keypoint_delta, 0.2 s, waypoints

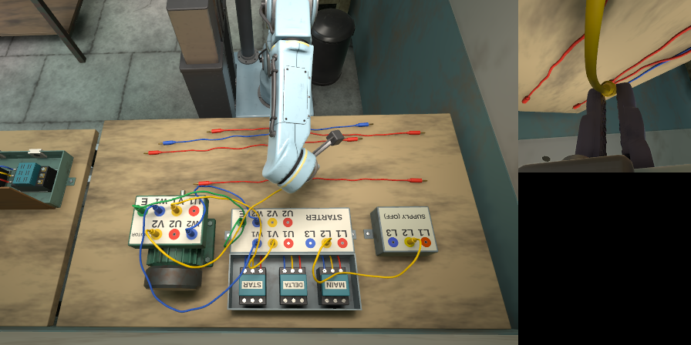R 96 684 309, 33 87 37, -75 0 67, 10. Base. Camera 779, -4 92 40, 100 4 0

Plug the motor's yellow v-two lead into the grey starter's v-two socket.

R516420498449523475459523458 B500500500
